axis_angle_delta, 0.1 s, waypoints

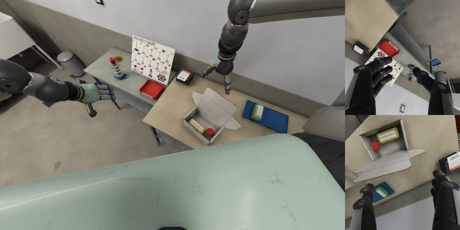R 489 -307 340, 6 -14 -99, 93 37 1, 126, tips 0 -75 145, 23 74 147, 0 74 147, -23 74 147. L 519 251 313, 50 -19 -84, -1 97 -23, 44, tips 0 32 145, 23 -31 147, 0 -30 146, -23 -30 146. Base. Head -11 62. Camera 118 -10 770, 46 -9 -88, -18 -98 0

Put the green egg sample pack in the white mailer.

right position: 0.7 -7.2 -2.5; rotation: -0.16 -0.16 -0.97 5.4; thumb: 0.0 0.0 0.0; index: 0.0 -0.1 0.0; middle: 0.0 0.0 0.0; ring: 0.0 0.0 0.0
left position: 0.0 -0.1 0.0; rotation: 0.56 0.78 -0.29 0.3; gripper: 4.5; thumb: 0.0 0.0 0.0; index: 0.0 -0.1 0.0; middle: 0.0 0.0 0.0
base: 0.0 0.0 0.0
head: -0.5 -0.4
